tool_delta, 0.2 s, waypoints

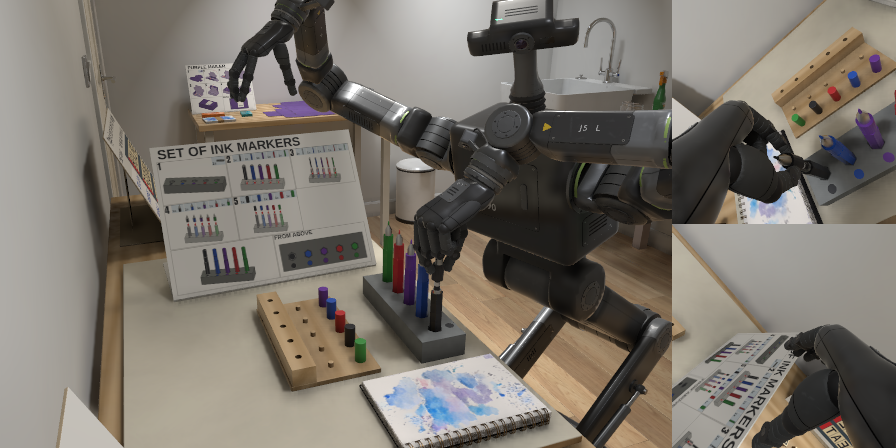R -139 164 1188, 0 100 0, -81 0 -58, 96, tips 15 -12 123, 21 106 124, 4 106 125, -13 107 122, -28 104 102. L 150 375 819, 0 100 0, 96 0 29, 5, tips 17 -32 124, 17 -59 125, 7 -45 63, -10 -43 56, -22 -41 51. Base. Camera 536, -1 35 94, 100 2 0

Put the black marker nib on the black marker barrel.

R500500500500500500500 L499500505500500500495t501485495i502514494m500500500r500500500l500500500 B500500500
